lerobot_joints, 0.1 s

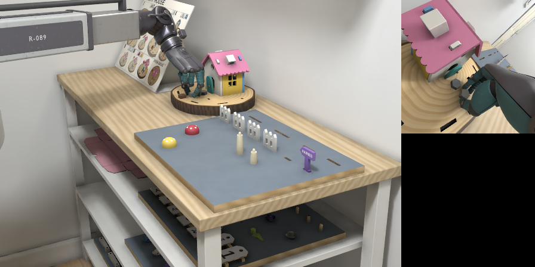R joints -20 87 145 -36 -85 91, 695 120 44, 2 2 -100, 37 -93 -1, 17, tips 15 29 122, 23 62 123, 6 61 122, -9 29 64, -18 31 56. Torso joints 583. Base. Camera 16 -1266 505, 42 83 -36, 89 -46 -3
{"j1.pos": -19.9, "j2.pos": 86.6, "j3.pos": 144.9, "j4.pos": -36.4, "j5.pos": -84.8, "j6.pos": 91.3, "grip.pos": 18, "thumb_x.pos": 15.2, "thumb_y.pos": 29.4, "thumb_z.pos": 121.5, "index_x.pos": 23.4, "index_y.pos": 62.2, "index_z.pos": 122.5, "middle_x.pos": 5.8, "middle_y.pos": 60.8, "middle_z.pos": 121.9, "ring_x.pos": -8.7, "ring_y.pos": 28.8, "ring_z.pos": 64.1, "little_x.pos": -18.1, "little_y.pos": 31.2, "little_z.pos": 56.1, "t1.pos": 582.8, "forward.pos": 0.0, "left.pos": 0.0, "turn_left.pos": 0.0}

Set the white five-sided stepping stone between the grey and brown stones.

{"j1.pos": -19.9, "j2.pos": 86.7, "j3.pos": 145.1, "j4.pos": -36.5, "j5.pos": -84.9, "j6.pos": 91.3, "grip.pos": 20, "thumb_x.pos": 15.2, "thumb_y.pos": 28.4, "thumb_z.pos": 121.5, "index_x.pos": 23.4, "index_y.pos": 63.2, "index_z.pos": 122.5, "middle_x.pos": 5.8, "middle_y.pos": 60.9, "middle_z.pos": 121.8, "ring_x.pos": -7.7, "ring_y.pos": 28.8, "ring_z.pos": 64.1, "little_x.pos": -16.5, "little_y.pos": 31.3, "little_z.pos": 56.0, "t1.pos": 582.7, "forward.pos": 0.0, "left.pos": 0.2, "turn_left.pos": 0.0}
